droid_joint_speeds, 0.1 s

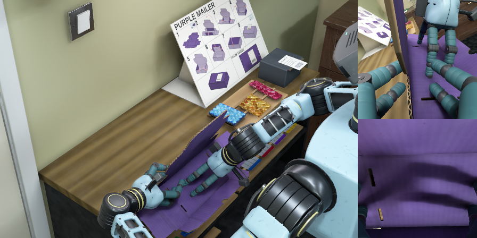R joints 61 19 -88 111 27 -90 -4, 450 20 812, 57 5 -82, -8 100 1, 112, tips 18 -78 124, 19 78 124, -19 78 124, -19 -78 124. L joints 13 39 -15 92 115 -75 -18, 465 144 868, 8 -97 -25, -89 4 -45, 30, tips 19 25 131, 19 -22 130, -19 -25 132, -19 25 131. Torso joints 632. Base. Camera -275 907 1879, 54 -58 -61, -73 -69 1

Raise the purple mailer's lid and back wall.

[0.00, 0.00, 0.00, 0.00, 0.00, 0.00, 0.00, 0.00, 0.000, 0.000, 0.000, 0.000, 0.000, 0.000, 0.000, 0.000, 0.000, 0.000, 0.000, 0.000, 0.30, 0.08, -0.17, -0.15, 0.07, -0.02, 1.22, 0.63, 0.000, 0.000, 0.000, 0.000, -0.015, 0.001, 0.000, 0.000, 0.000, 0.000, 0.000, 0.000, 0.000, 0.000, 0.000, 0.00]
